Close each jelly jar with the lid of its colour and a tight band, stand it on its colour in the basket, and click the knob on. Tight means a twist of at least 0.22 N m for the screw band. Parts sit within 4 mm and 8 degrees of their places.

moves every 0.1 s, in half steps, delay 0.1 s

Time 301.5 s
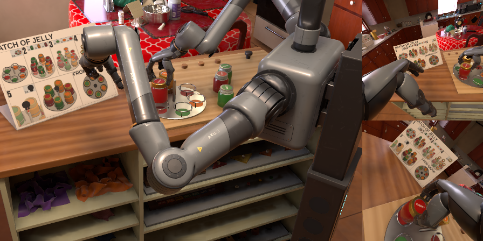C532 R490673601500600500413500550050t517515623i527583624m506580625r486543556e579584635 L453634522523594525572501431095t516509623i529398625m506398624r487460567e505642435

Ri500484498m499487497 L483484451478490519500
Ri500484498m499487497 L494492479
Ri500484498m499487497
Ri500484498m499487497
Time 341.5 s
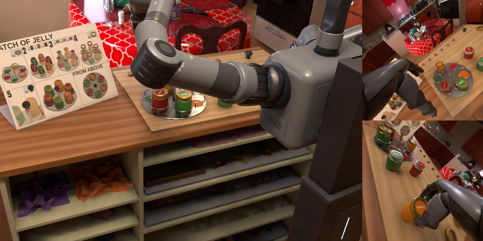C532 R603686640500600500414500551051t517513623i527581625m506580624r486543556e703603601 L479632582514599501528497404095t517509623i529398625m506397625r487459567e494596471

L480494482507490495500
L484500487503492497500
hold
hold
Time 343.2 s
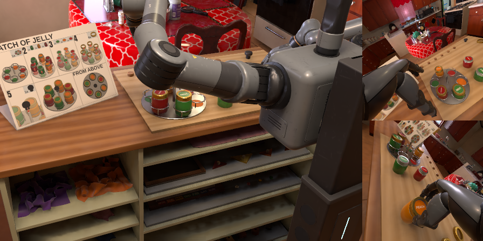C532 R601680641501600500403501526051t519513624i527581625m506579624r486543556e701601602 L483634587530595509529500404095t517509623i529398625m506397625r487459567e493597471

R463444510500434500500t502531494 L554522545508508476500
R459444512500430500500e449494550 L558524548508506476500
R448436516499414498500 L569530561508508471500
R438430518499398498500 L584536572508510465500
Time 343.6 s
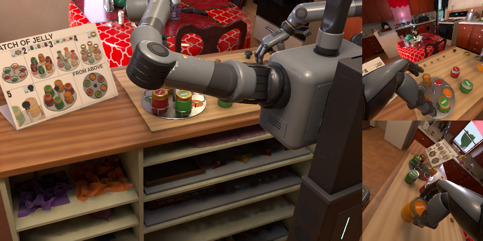C532 R593668644501600500404501470051t518513624i527581625m506579625r486543556e690598613 L497639598548587512523500403095t517509623i529398625m506397625r487459567e487602480

R430426519498390501500 L587540580506510461500e466538573
R436436517497390499500 L586540578507510463500
R447452512499390498500e358510549 L591536578509512462500
R462472506499394498500e366508531 L590538577506510461500
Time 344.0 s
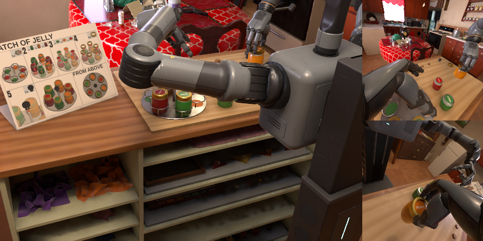C532 R581656647500600500448500414051t518513624i527581625m506580625r486543556e669600624 L515647614569572510515499401095t517509623i529398625m506397625r487459567e482608492

R479484502500402500500t501531493i499485498e395514517 L590538577504510462500
R494492500500410500500e419504506 L593538578504510462500
R502498499501414497500e433496498 L596538576504510462500
R502496499501416497500e444494494 L596538574504510462500
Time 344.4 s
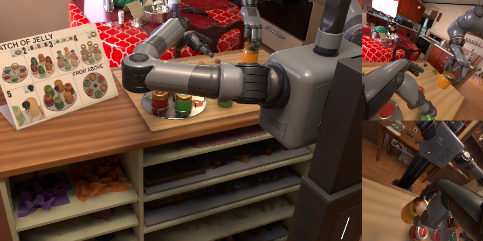C532 R577653648499600500525500403051t516513624i527581625m506580625r486543556e643601629 L538655633589545504505499400095t517509623i529398625m506397625r487459567e481628518

R499496498501414497500e447470484 L599538571503508463500
R499496498504414499500e452444476 L603540565501508465500
R502494499504416499500e466446474 L608534546502504478500
R502494499501422497500e482466481 L612530527500500489500
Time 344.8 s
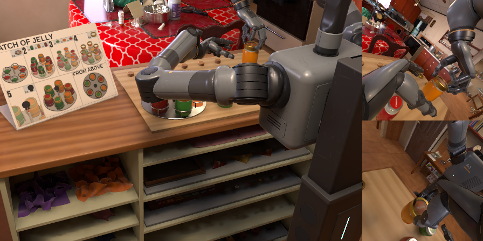C532 R577654648499600500573501432051t516513624i527581625m506580625r486543556e635595626 L558662646597523498498500400095t517509623i529398625m506397625r487459567e488643534

R504494499501454497500 L594520511
L571516500
L536508499
hold
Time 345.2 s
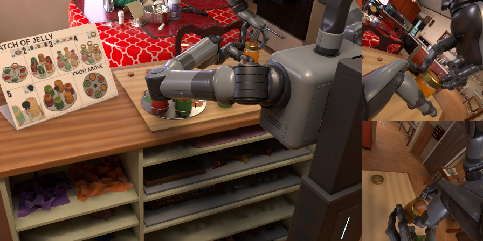C532 R578653648500600500589500455051t516513624i527581625m506580625r486543556e633591624 L577666648598521499499500400095t517509623i529398625m506397625r487459567e494647543

hold
hold
hold
L502500499
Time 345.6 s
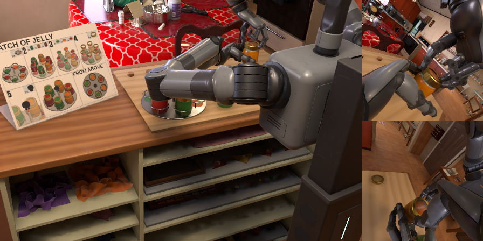C532 R577653648500600500589500455051t516513624i527581625m506580625r486543556e632591624 L576666648598521499499500400095t517509623i529398625m506397625r487459567e494646543

Rt504530494i499485498 L502500499
L501498497
L501498497
hold
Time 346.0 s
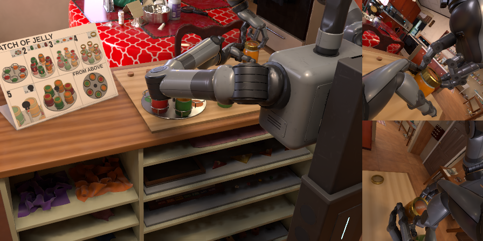C532 R577653648500600500589500455051t517513624i527581625m506580625r486543556e632591624 L577666648598521499499500400095t517509623i529398625m506397625r487459567e494646543

hold
L502500499500502500500t500493501i500503500m500503500
R499498498500502500500 Lt500488501i499508500m500508500
L500498500500502500500t500486501i499511500m500511500
Lt500488500i499510500m500511500
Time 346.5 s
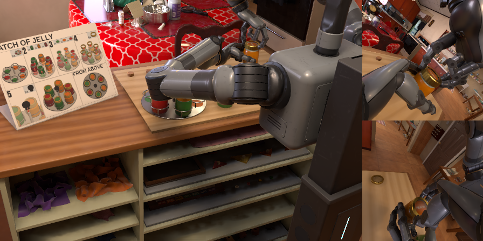C532 R577653648500600500589500454051t517513624i527581625m506580625r486543556e632591624 L577666648598521498498500400081t517500624i528404625m506402625r487459567e494647543

Lt500489500i499510500m500512500
R500498500501506502500 Lt500487500i499510500m500512500
R500498500501542502500e500498500 Lt500494500i500498500m500499500
R503498501501582502500 L501500497t500502500i500498500m500500499
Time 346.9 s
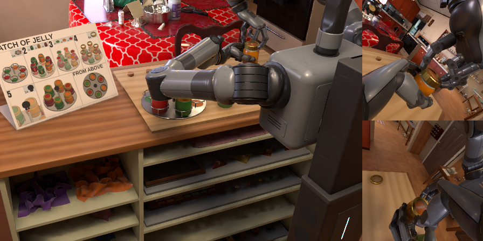C532 R577653648500600500588500452051t517513624i527581625m506580625r486543556e632591624 L577666648598521498498500400058t517488624i527414625m506414625r487460566e495647543

R503500503501598502500e519498504 Lt501492499i500504500m500506499r500500499
R503500501499602503500 Lt501481497i499512499m500513498r500500497
R501496502501604502500 Lt502472494i499515499m500517497
R503496501501604502500 Lr500500497
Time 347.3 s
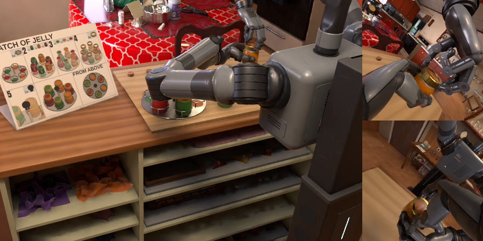C532 R577654648500600500530500405051t517513624i527581625m506580625r486543556e640591625 L576666648598521498498500400055t517485624i527415625m506414625r487459564e495647543

R503498501499602503500e592518509 Lt503472494i499515499m500518497r500500497
R503498501499602503500e608534507
R503498503501602502500 Lr500500497
R503496503501602502500
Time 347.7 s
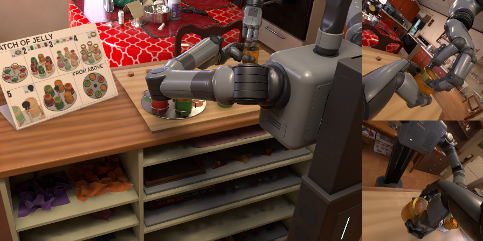C532 R577654648501600500456500410051t517514624i527581625m506580625r486543556e660595625 L577666648598521497497500400054t516485624i527415625m506414625r487459561e495647543

R503496501501602502500 Lr500499497
R502496499501602502500
R503496501501598504500e569470456
R503496501503594501500 Lr500499498
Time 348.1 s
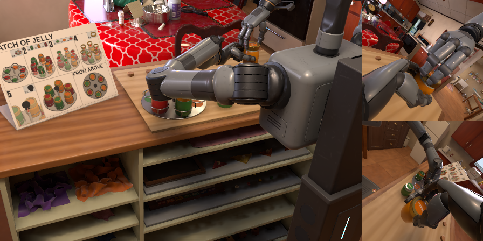C532 R577654648501600499406501466051t518514624i527581625m506580625r486543556e677590617 L577666648598521497497500400054t517485624i527415625m506414625r487458558e495647543

R503496501503588501500
R500496500501580502500t501530493i499485498
R499496498501576504500e514478475
R499496498501574502500
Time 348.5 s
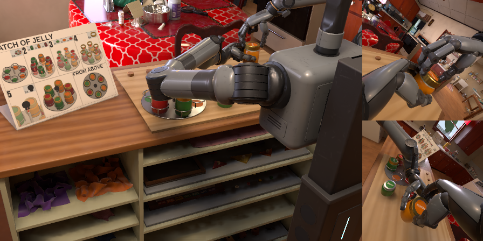C532 R577654648501600499402501521051t518514624i527581625m506580625r486543556e682586612 L577666648598521497497499400054t518485624i527415625m506414625r486458556e495647543

R499496496501574502500e503508503
R499498498503580501500e496520517
R500498500501590502500
R498496501501598502500
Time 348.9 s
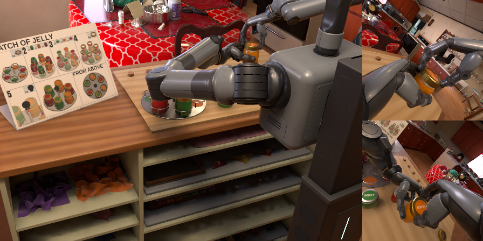C532 R577654648500600499430501572051t516514624i527581625m506580625r486543556e682586612 L577666648598521497497500400054t518485624i527415625m506414625r486458556e495647543

R496496500500600500500e419464519 Lt500472494
R496496500500602500500
R497496499502602499500e399466511
R500496500502596499500
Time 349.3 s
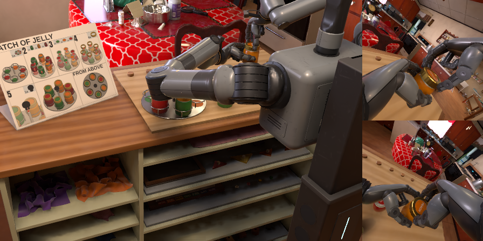C532 R577654648499600499508501600051t516514624i527581625m506580625r486543556e661579617 L577666648598521498498500400054t517485624i527415625m506414625r486458556e495647543

R500496500500586500500e415484503
R500496500500572500500e427484494
R500496500500558500500
R499496498500540500500e461494494
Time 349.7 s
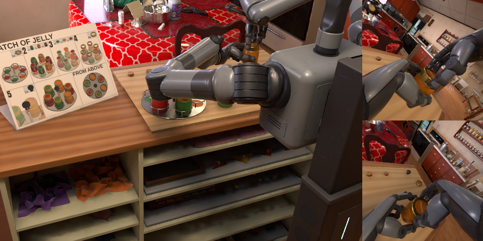C532 R577654648499600500563500578051t515514624i527581625m506580625r486543556e646576617 L577666648598521497497500400054t517485624i527416625m506414625r486458556e495647543

R500496500500518500500t505530493i499485498m499484496
hold
R502494499500502500500
Rt508530494i499486498m499484496
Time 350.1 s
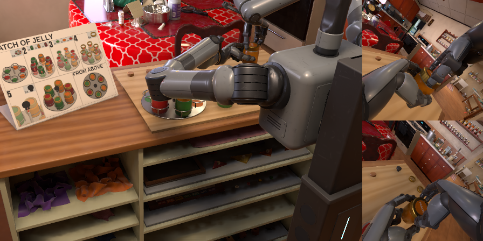C532 R577654648499600500572500570051t514513623i527581625m506580625r486543556e644576616 L577666648598521497497500400053t516485624i527416625m506414625r486458556e495647543

hold
Lt501484498i500508500m500510499
L500502500502500499500t500499500i500501500m500501500
R500496500 Lt500501500i500499500m500499500
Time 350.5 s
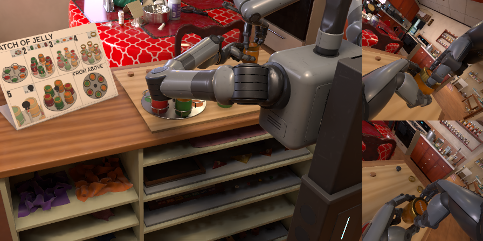C532 R577654648499600500572500569051t515513624i527581625m506580625r486543556e644576616 L577666648598521497497500400054t516485624i527416625m506414625r486458556e495647543

L502500499500500500500t500501500i500499500m500499500
L480496499t500501500i500498500m500498500
L438486501500498500500t500502500i500498500m500498500
R488502492499488498500t503531493i499486498m499486496 L400476492501496502500t500511500i501493500m500493500r500501503e472486461
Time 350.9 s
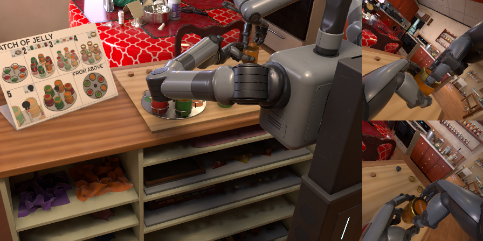C532 R577654648499600500572501569051t519513624i527581625m506579625r486543556e644576616 L574666648598521496496500400060t516488624i527412625m506411625r486458556e494648541

R459508473499460498500 L387468473501494508500t500516500i501489500m500488500r500501505
R431512456502438499500 L390464455501494519500t500518499i501487499m500484499r500501505
R414516444502432499500 L397460439500492528500t500512499m500490499r500501506
R405520438500430500500e459506499 L404460430499490535500i500497500m500497500r500501505e457412412
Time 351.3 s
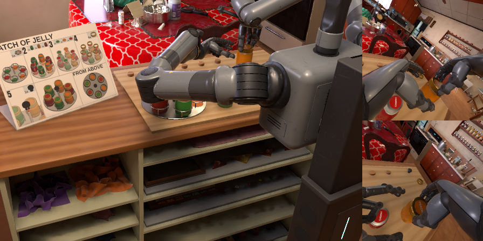C532 R566656642500600500546500589051t519513624i527581625m506579625r486543556e639576616 L549659641595531501501500400090t516505624i529399625m506397625r487459561e484637526

R403522437498430501500e456506498 L406460425497490537500t501502500m500502500r500501504e468406407
R403522437499430503500e456510498 L407458422497492537500e482414404
R403522437501430502500t501531493i500485498m499486497e457516500 L411460421497492537500r500500501e495422405
R403526439500430500500e456522502 L411460421497490537500
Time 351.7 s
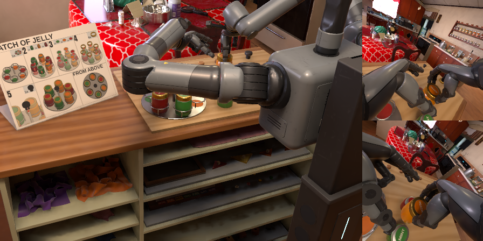C532 R545661628500600500495500600051t519513624i527581625m506579625r486543556e629579616 L528651625583556508510500400095t517509623i529398625m506397625r487460566e479618505

R407532442500430500500e458528503 L412460423495490536500
R424540453499430503500e471532509 L414460422493490537500
R452546469499430503500e496534519 L414462422493490537500
R479538485499444503500e510528520 L415462424493490537500
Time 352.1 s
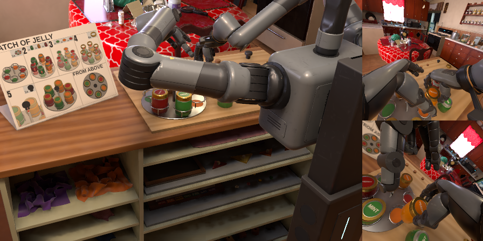C532 R527669617501600500445501584051t517513624i527581625m506580625r486543556e622585617 L508644607563576512518500402095t517509623i529398625m506397625r487460566e484605486

R496520495499472503500 L415460424490492536500
L415460424490492536500
R500498500 L415462424490490536500
L419466431489490537500
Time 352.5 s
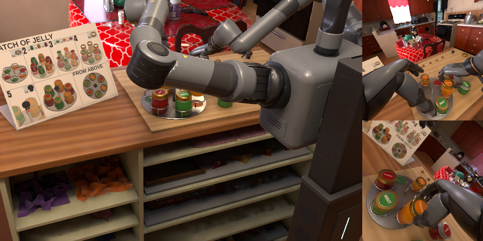C532 R525673616500600500430500572051t517513624i527581625m506580625r486543556e624587619 L488636591540591511526500403095t517509623i529398625m506397625r487460566e493597472

L438472445489490537500
L458480465490492530500
L483492485493496516500
L497498497
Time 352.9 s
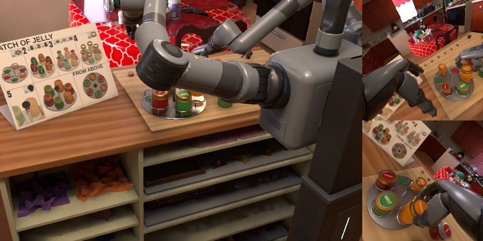C532 R525673616500600500430500572051t517513624i527581625m506580625r486543556e624587619 L475631580517598506533500406095t517509623i529398625m506397625r487460566e497595467

hold
hold
hold
R503522501
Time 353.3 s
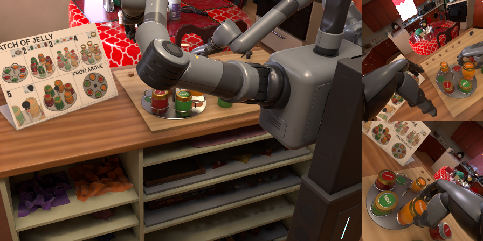C532 R525673616500600500431500572051t517513624i527581625m506580625r486543556e624587619 L475631580517598505533499406095t517509623i529398625m506397625r487460566e497595468

R503546501
R503548501 L500500500
R501536502
R502524499e492510501
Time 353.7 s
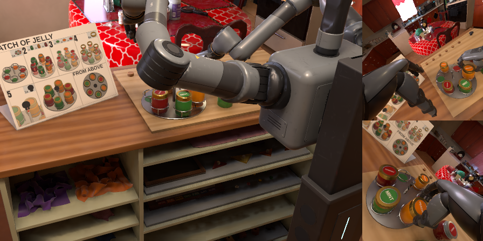C532 R525682617500600500431500572051t517513624i527581625m506580625r486543556e621593621 L475631580516599505533499406095t517509623i529398625m506397625r487460566e497595467

R501514497
hold
hold
hold
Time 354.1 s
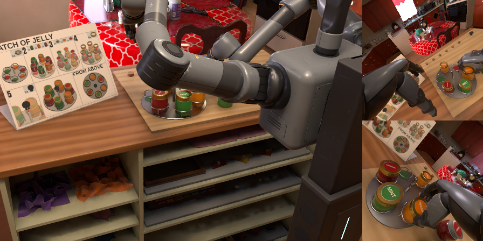C532 R525685616500600500431500572051t517513624i527581625m506580625r486543556e621594621 L475631580516599505533499406095t517509623i529398625m506397625r487460566e497595467

R503500501t501523496i500489499m499489497
R502500499500502500500t500508499i500496499m500496499
Rt500499500i500501500m500501500
R503496501500498500500i500501500m500501500
R512472508500482500500t501499500i500502500m500502500
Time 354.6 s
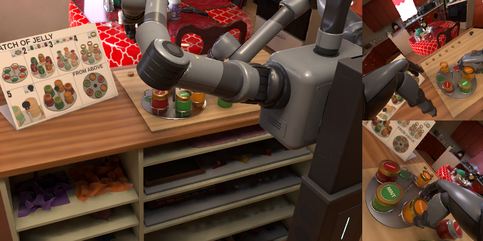C532 R525685616500600500431500572054t517511624i527582625m506581625r486543556e621594621 L475631580516598505533499406095t517509623i529398625m506397625r487460566e497595467

R524450518500462500500t500498500i500502500m500502500
R549462532499438498500t500494500i500505500m500505500r500499502
R572488547499422498500t500490500i501510500m500510500r500499505e595472506
R567498545500430500500t500487500i501514500m500514500r500498506e565460490
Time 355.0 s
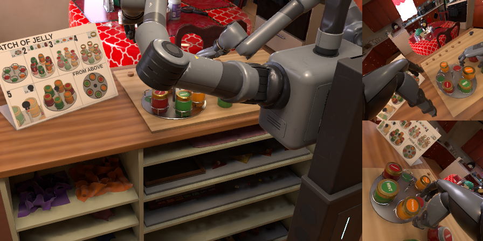C532 R533678621501600500410501544062t517508624i527586625m506585625r487542558e638588623 L475631579517598505533499406095t517509623i529398625m506397625r487460566e497595467

R544500530500452500500t500487500i501513500m500516500r500498506e524454478
R530500521499466498500t500490499i501507500r500499505e499458475
R523500521499472498500i500503500m500505499e496470480
R523500521500472500500r500500502e515500501
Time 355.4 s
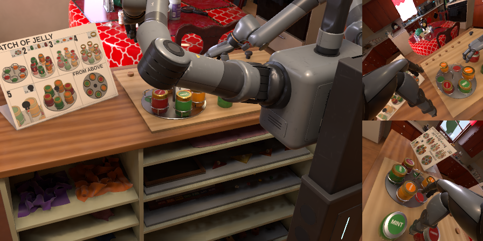C532 R542678628500600500401500512091t517493624i529601625m506601625r487540564e641581620 L475631580516599505533499406095t517509623i529398625m506397625r487460566e497595468

R527502520500470500500t500499500e542540526
R531504520499470498500r500500501
R541506527501462497500
R550506534501448497500
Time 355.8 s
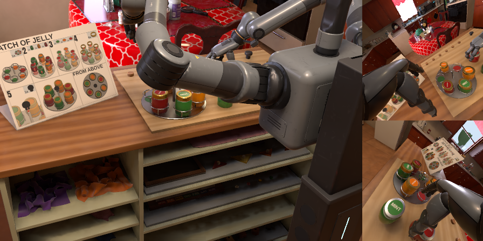C532 R549678632500600500401500486095t517491623i529602625m506602624r487540566e652592625 L475631580516599505533499406095t517509623i529398625m506397625r487460566e497595467

R553506537499440498500
R561508541499434498500e521562515
R576512552499418498500e501554513
R586512561499406498500e480552514
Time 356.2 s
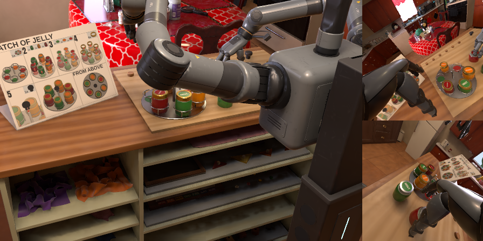C532 R559679640500600500414500449094t517491623i529602625m506602624r487540567e658604628 L475631580516598505533500406095t517509623i529398625m506397625r487460566e497595467

R591514563499398498500e464542512
R593514562500396496500e452532510
R593514562500396496500e451526506
R594514564500402496500e459524505
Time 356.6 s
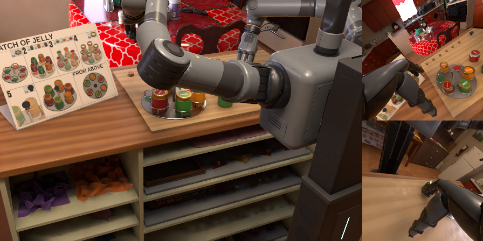C532 R581682655499600500481500402094t517491623i529602625m506602624r487540567e650614631 L475631580516599505533499406095t517509623i529398625m506397625r487460566e497595467

R594514564502418495500e479514502
R597518567502440495500e497510499
R600520570502470495500e509514501
R602522570e515516501
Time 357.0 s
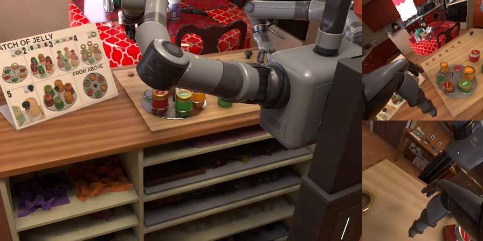C532 R602686669499600499534500406094t517491623i529602625m506602624r487540567e649618631 L475631580516598505533499406095t517509623i529398625m506397625r487460566e497595467

R600526568503498497500e511522500
R591532563e496524501
R571536550
R547534533
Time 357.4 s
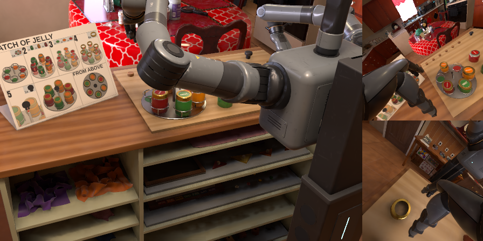C532 R622692683499600499535500406094t517491623i529602625m506602624r487540567e649623631 L475631580516599505533499406095t517509623i529398625m506397625r487460566e497595467

R524520517
hold
hold
hold
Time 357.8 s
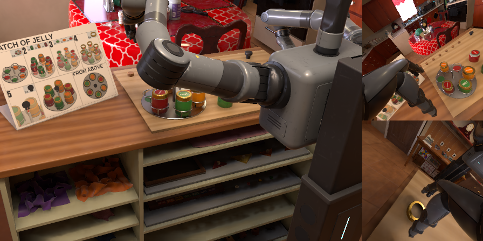C532 R626696686499600500535500407094t517491623i529602625m506602624r487540567e648625631 L475631580516599505533499406095t517509623i529398625m506397625r487460566e497595467

hold
hold
hold
R496518500t500505500i500496500m500495500
R494534500t500510500i499491500m500490500
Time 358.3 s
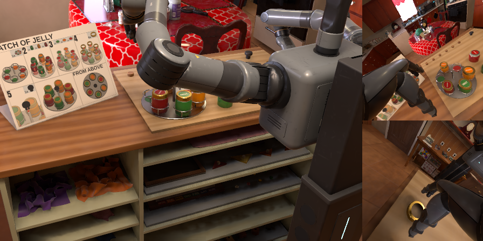C532 R626696686500600500535500407094t517492623i529601625m506602624r487540567e647626631 L475631580516599505533499406095t517509623i529398625m506397625r487460566e497595467

R496534500t500513500i499489499m500487500
R498522501t500511500i499490500m500487501
R500510500t500512500i499489500m500488500
Rt500514500i499488500m500488500
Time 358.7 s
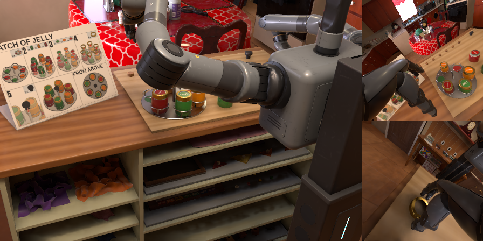C532 R625703686500600500535500406065t517506624i527588625m506587625r487540567e645630631 L475631580516599505533499406095t517509623i529398625m506397625r487460566e497595467

Rt500512500i499489500m500488500
Rt500499500i500501500m500499500
Rt501511499i500498500m500496499r500500499
Rt502523497i500493499m500491497r500500497
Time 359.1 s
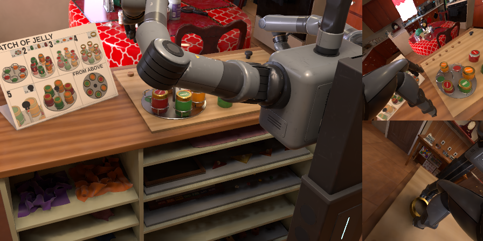C532 R625702686500600500535500407055t517510624i527581625m506581625r487540567e645630631 L475631580516599505533499406095t517509623i529398625m506397625r487460566e497595467

R497496497500498500500t502530494i499487498m500487496
R478474481500488500500m500486496r500500497
R457452461500476500500t502530494i499485498m500483496r500500497
R433446438500468500500t502529494r500500497e529448502
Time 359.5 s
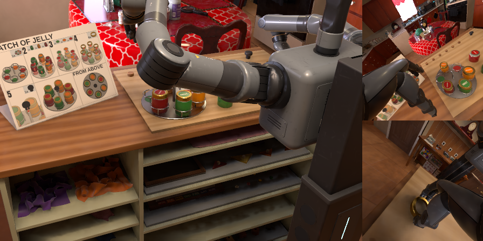C532 R622699684500600501541501409051t517514624i527581625m506581624r487540563e650625631 L475631580516599505533499406095t517509623i529398625m506397625r487460566e497595467

R415448419498464501500r500500497e513450499
R406454412497462499500r500500497e495462498
R406460414497460499500e478474500
R404462413498460501500r500501498e468478500
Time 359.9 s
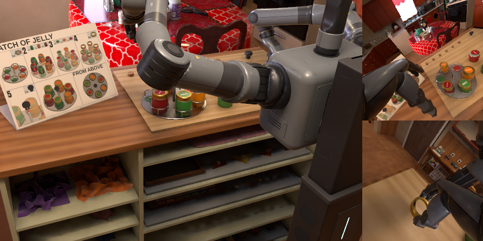C532 R604688666500600501565500424051t516513624i527580625m506581624r487540559e650616631 L475631580517598505533499406095t517509623i529398625m506397625r487460566e497595467

R406462412498462501500e459482499
R403462411498462501500e440468494
R403464411498462501500r500501499e429462489
R403466411500462500500e423464483
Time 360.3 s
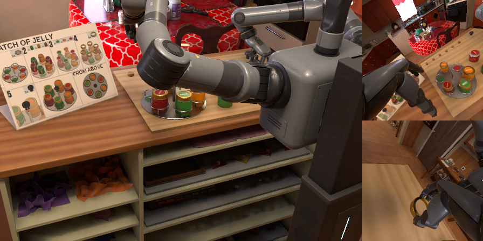C532 R583680647500600500585500447051t516513624i527580625m506581624r487541558e638609630 L475631580516599505533499406095t517509623i529398625m506397625r487460566e497595467

R406468412500462500500e415462475
R406470412498460501500e413472470
R409474415498460501500e417488468
R425488428500462500500e427494468
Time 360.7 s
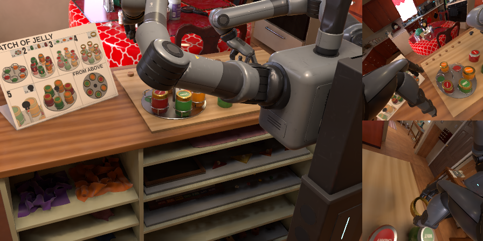C532 R563673628500600500597500474051t516513624i527580625m506581624r487542557e619603624 L475631580516599505533499406095t517509623i529398625m506397625r487460566e497595467

R445502446500464500500e442484467
R470504473499478503500e465482477
R491502493
hold
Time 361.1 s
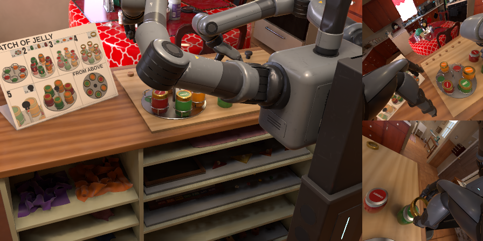C532 R552673618500600500600500494051t516513624i527580625m506581624r487542557e611601619 L475631579517598505533499406095t517509623i529398625m506397625r487460566e497595467

R503500503500500500500t504530494r500501499
hold
hold
hold
